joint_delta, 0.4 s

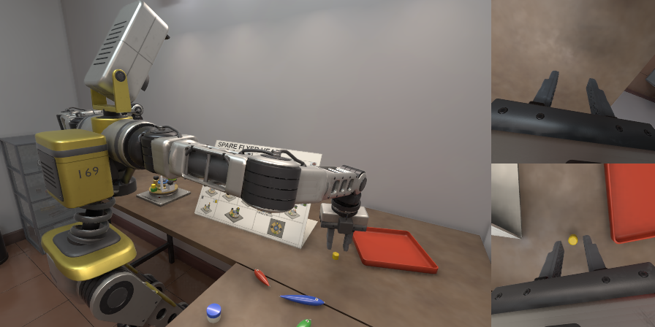R joints 91 94 -104 88 -84 70 -36, 359 -552 45, 15 8 -99, 48 -88 0, 33. L joints 98 86 -91 91 -90 97 -161, 380 514 147, 0 1 -100, -24 97 1, 46. Torso joints 362. Base. Camera -273 -723 453, 75 60 -28, 63 -78 1

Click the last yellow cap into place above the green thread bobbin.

R472484478488509451497500 B500500500
